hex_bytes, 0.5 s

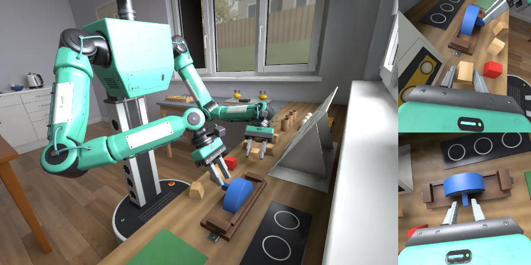R 47 359 501, 40 87 -30, -61 1 -80, 34. L 193 378 667, -35 65 -67, -89 -2 45, 43. Base. Camera 430, -3 37 93, 100 8 0

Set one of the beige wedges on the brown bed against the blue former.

91A5D03F7A659575B570BB028AB6C070787D409B28800800800
